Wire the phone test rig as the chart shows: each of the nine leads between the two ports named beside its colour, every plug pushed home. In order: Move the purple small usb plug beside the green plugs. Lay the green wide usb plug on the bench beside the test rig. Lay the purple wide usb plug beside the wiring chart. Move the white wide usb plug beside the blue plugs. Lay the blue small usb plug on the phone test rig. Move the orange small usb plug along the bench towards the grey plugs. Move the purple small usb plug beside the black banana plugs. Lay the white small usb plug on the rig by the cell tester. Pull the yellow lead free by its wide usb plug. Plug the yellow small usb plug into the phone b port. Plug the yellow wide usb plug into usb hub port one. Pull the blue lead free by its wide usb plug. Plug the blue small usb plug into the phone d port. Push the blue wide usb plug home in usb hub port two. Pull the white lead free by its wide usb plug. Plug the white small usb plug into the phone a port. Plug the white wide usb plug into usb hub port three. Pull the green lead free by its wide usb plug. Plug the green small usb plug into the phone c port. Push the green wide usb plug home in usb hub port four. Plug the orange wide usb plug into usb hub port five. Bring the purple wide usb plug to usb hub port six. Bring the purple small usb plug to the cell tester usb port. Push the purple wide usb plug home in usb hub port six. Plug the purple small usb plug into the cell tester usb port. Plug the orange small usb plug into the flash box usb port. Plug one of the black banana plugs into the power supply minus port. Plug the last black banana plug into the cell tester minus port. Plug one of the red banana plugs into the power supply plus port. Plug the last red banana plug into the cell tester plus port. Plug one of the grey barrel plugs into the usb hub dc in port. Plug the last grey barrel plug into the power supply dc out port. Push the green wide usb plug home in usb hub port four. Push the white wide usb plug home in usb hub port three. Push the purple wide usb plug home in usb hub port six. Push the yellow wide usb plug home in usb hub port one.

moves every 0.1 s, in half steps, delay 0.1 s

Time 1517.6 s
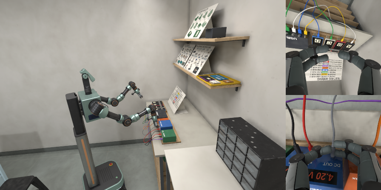C521 R519736606515598489489512599003t500488629i512508631m488509630e441689575 L480684716543587522467492594019t500518630i512483631m488482631e395678675

hold
hold
hold
hold
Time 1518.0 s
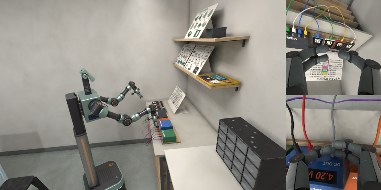C521 R520736606515598489489512599003t500488629i512508631m488509630e441688575 L480684716543587522467492594019t500518630i512483631m488482631e395678675

R512494498
R514494498
R517494499
R519496497
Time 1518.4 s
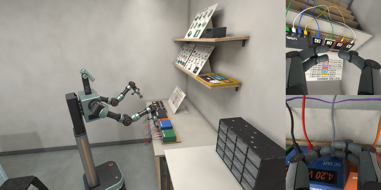C521 R520736606515598489489512599003t500488629i512508630m488509630e442688575 L480684716543587522467492594019t500518630i512483631m488482631e395678675

R514496498
hold
hold
hold
R502496499
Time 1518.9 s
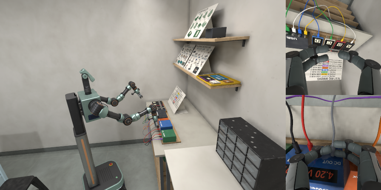C521 R521736606515598489489512599003t500488629i512508630m488509630e443687575 L480684716543587522467492594019t500518630i512483631m488482631e395678675

R493498498
R492498496
R492498496
hold
